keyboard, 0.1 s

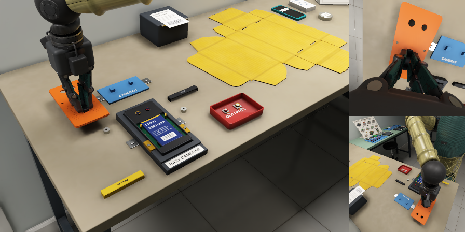R -211 480 631, 0 100 1, 81 -1 59, 13. Base. Camera 536, 1 64 77, 100 -1 0

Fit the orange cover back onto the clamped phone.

> d16 r6 s5 x6
